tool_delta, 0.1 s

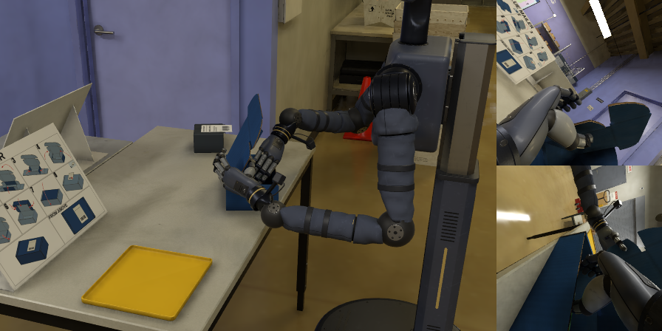R 37 754 1691, -58 80 -12, -1 -15 -99, 60, tips 13 10 124, 21 84 125, 4 84 125, -13 86 122, -28 87 109. L -30 631 1560, -4 -28 96, 96 27 11, 62, tips 15 -8 124, 21 -85 125, 4 -85 125, -13 -86 122, -27 -87 109. Base. Camera 1572, 0 39 92, 100 -1 0

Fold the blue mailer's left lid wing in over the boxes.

R508497513497503501504t517497501i500500500m500500500r500500500l500499500 L495465504503498488501t500501500m500500500r500500500l499500500 B500500500
